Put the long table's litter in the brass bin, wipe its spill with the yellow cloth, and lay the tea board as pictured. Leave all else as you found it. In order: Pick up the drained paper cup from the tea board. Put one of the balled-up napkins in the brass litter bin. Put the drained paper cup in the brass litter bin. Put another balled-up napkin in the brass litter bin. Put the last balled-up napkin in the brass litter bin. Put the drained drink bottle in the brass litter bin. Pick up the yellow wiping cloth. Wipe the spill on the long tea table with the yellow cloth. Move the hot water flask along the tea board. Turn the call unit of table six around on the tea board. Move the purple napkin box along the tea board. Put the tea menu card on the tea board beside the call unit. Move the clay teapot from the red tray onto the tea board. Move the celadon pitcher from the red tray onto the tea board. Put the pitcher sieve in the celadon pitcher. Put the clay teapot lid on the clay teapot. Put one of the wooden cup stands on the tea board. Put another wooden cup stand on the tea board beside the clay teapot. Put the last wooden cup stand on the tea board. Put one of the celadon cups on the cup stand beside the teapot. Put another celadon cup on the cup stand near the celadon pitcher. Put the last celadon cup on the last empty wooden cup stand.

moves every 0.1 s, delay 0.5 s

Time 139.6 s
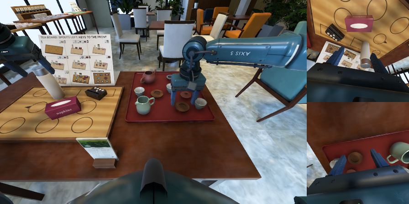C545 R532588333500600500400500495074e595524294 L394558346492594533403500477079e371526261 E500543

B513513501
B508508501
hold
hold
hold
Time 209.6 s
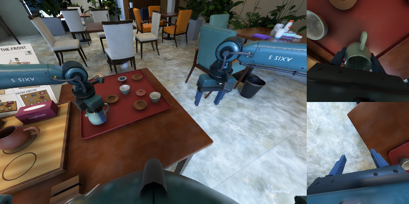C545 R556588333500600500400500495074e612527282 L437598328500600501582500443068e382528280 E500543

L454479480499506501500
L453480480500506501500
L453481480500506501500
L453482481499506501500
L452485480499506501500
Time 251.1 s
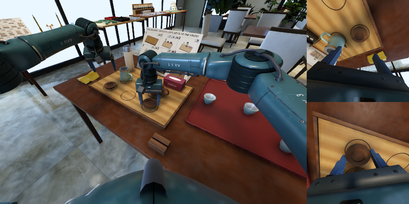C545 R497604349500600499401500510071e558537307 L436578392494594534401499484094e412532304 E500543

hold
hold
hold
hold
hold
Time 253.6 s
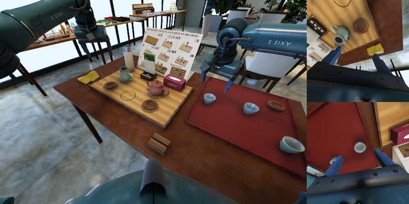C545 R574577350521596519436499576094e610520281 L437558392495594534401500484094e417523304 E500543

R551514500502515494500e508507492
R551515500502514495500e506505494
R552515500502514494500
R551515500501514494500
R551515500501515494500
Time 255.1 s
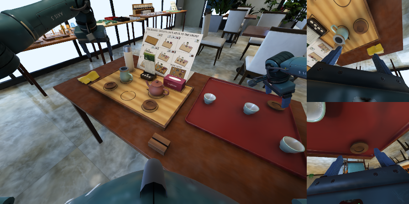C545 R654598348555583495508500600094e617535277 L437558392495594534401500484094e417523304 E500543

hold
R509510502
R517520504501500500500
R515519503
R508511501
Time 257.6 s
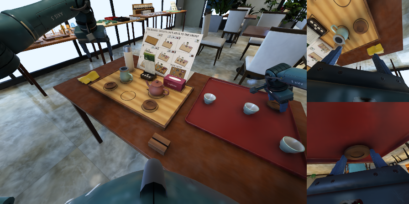C545 R662607349556582495510500600070e615541281 L437558392495594534401500484094e417523304 E500543

R451484506500483500500e505486491
R450484506500483500500
R450484507500483500500
R450485507500483501500
R449485507499483501500
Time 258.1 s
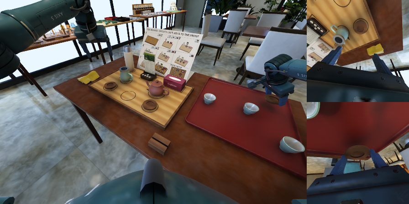C545 R648596351557582505491500600070e619533275 L437558392495594534401500484094e417523304 E500543

R449484507500483500500
R449485506500483500500
R450485506500483500500e491488507
R449486506500483500500e488486509
R449488506500483500500e487490511
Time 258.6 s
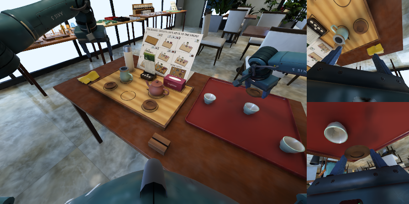C545 R620587355552583522460500592070e619527273 L437558392495594534401500484094e417523304 E500543

R448490506500483501500
R447492506500483501500
R446494506500483500500
R446496506500483500500
R447498506500483500500
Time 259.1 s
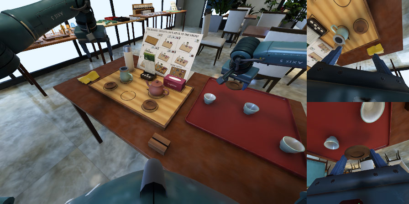C545 R592579359542582538433500574070e613521278 L437558392495594534401500484094e417523304 E500543

R446499506500482500500e478494515
R446499506500483501500
R446499505500483501500
R446500505500483500500
R446500505500483500500
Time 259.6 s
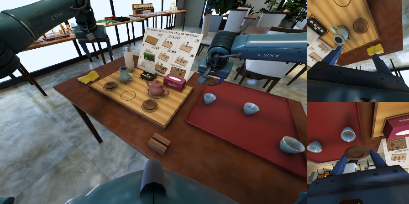C545 R562576362528582549413500549070e604519287 L437558392495594534401500484094e417523304 E500543

R445499505500483500500
R446500504500482500500
R446500504500482501500
R446500504500483501500e469502510
R445500504500483501500
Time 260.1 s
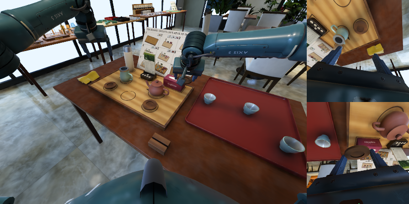C545 R533576366510583555402500518070e590518295 L437558392495594534401500484094e417523304 E500543

R445499504501483500500
R446500504501483500500
R445501503500482500500
R446503503500482501500
R448508503500483501500
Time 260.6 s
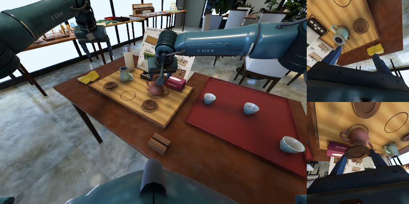C545 R503576369492583555401500486070e573520302 L437558392495594534401500484094e417523304 E500543

R458521502500483500500
R471532501501484500500
R486531501501487501500
R495524500500491501500
R500516500 L500500500
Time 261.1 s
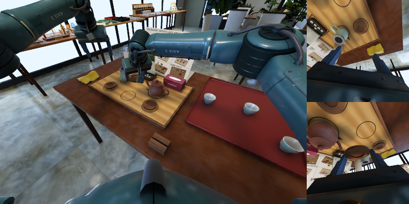C545 R473578371474583550411500454070e552527306 L437558392495594534401500484094e417523304 E500543

R501510500500498500500
R501505500
R500502500
R500501500
hold
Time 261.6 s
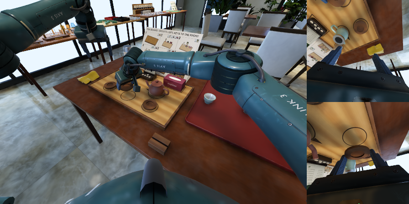C545 R465592371464582544422499437070e548537307 L437558392495594534401500484094e417523304 E500543

hold
hold
R500508501
R499516501499500499500
R499520501
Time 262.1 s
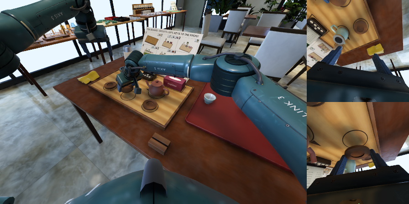C545 R465593371464582543423500436070e548538307 L437558392495594534401500484094e417523304 E500543

R500518501
R500513501
R500508500
R500505500
R500504500500500500524
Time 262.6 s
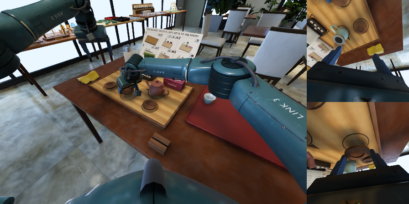C545 R465599372465583543423500436070e546541307 L437558392495594534401500484094e417523304 E500543

hold
hold
hold
hold
hold
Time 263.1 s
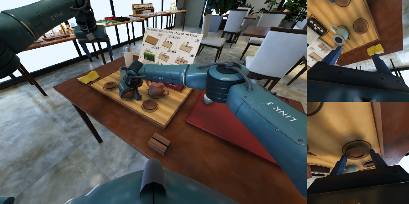C545 R465603372464583543423500436071e546544307 L437558392495594534401500484094e417523304 E500543

hold
hold
R511485488499502499500
R523471475499505498497
R533473468498507497500
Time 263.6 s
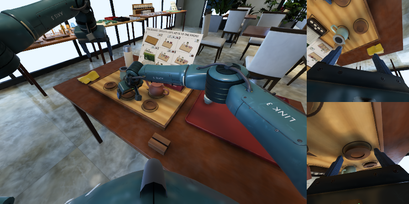C545 R465604372464583543423500436094e546544307 L437558392495594534401500484094e417523304 E500543

R538484463496509497500
R541489463495510497500
R543490464494510497500
R546492467494510496500e535479490
R548493471495511496496
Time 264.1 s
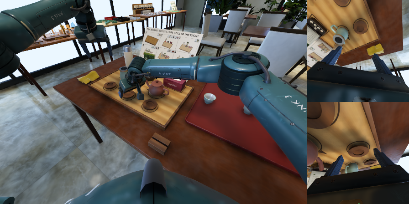C545 R473595363469585543419501441091e557534307 L437558392495594534401500484094e417523304 E500543

R550495475495511497500
R553497479494510498500
R555498483494510498500
R555499487494510498497
R556500489494510498500
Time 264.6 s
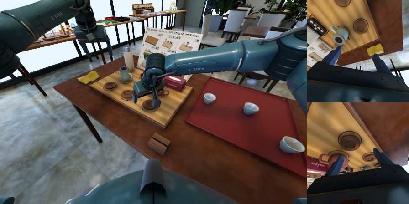C545 R496590344482590540409500457087e577523302 L437558392495594534401500484094e417523304 E500543

R556501490494510498500e538500474
R556501490494510498500
R555500490494510498497
R555501489494510499500
R555501489494511499500
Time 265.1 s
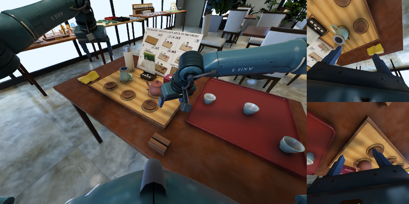C545 R525589334491594533403500475084e600522291 L437558392495594534401500484094e417523304 E500543

R555500490494510499500
R554500492494510500500e523507466
R554500495494510500500
R554500498494510500500
R554500504494510500500
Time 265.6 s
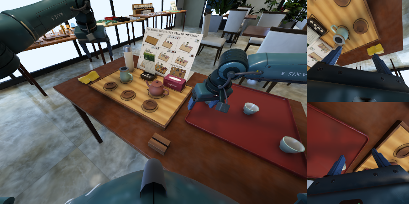C545 R555589328498597524400500494081e618526273 L437558392495594534401500484094e417523304 E500543

R553500509494510500500
R550500514494510500500
R550500519495510501500
R549500522495510501500e495496511
R545501522495509501500e492494517
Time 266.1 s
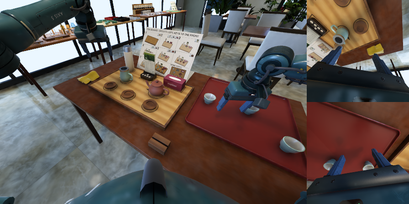C545 R585589326501599513401500513081e628531257 L437558392495594534401500484094e417523304 E500543

R532504517496507500500
R518509510498505500500
R508510506
R503508502500501500500
R501505501
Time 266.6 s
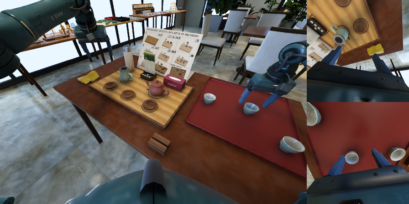C545 R613589335500600502405500531081e627531260 L437558392495594534401500484094e417523304 E500543

R500502501
hold
hold
hold
R501513503
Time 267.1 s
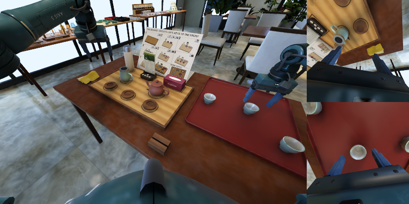C545 R618594338500600500407500536081e626532263 L437558392495594534401500484094e417523304 E500543

R502526507
R502525505
R501515502
R500507500
R500504500
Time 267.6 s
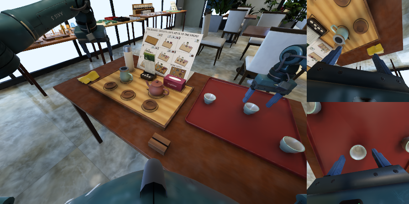C545 R618596339500600500407500536081e625533264 L437558392495594534401500484094e417523304 E500543

R500502500
hold
R500500500500500500469
hold
hold
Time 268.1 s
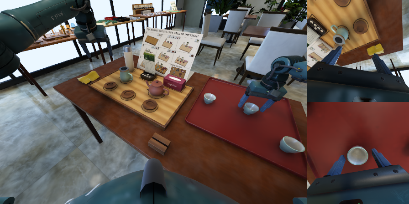C545 R618604340500600500406500535081e625535266 L437558392495594534401500484094e417523304 E500543

hold
hold
hold
hold
hold
